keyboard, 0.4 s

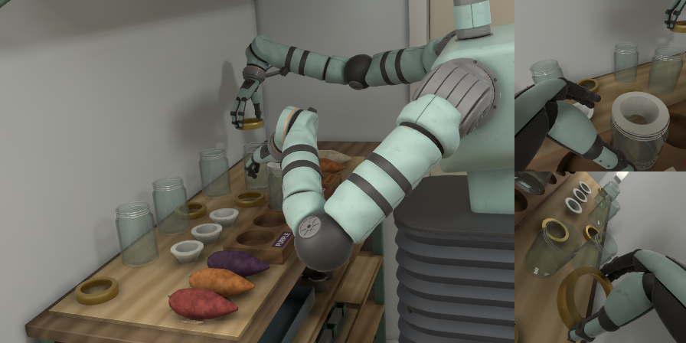R -55 371 1661, 0 100 0, -62 0 -78, 71, tips 12 -2 105, 18 81 106, 3 81 105. L 5 407 1284, 22 78 58, 93 0 -36, 81, tips 13 10 103, 18 -88 105, 3 -89 105. Base. Camera 539, -3 30 95, 100 9 0

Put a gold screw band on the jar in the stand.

R> d17 r8 s73 q17 x15 L> f24 w1 i15 l6 x1
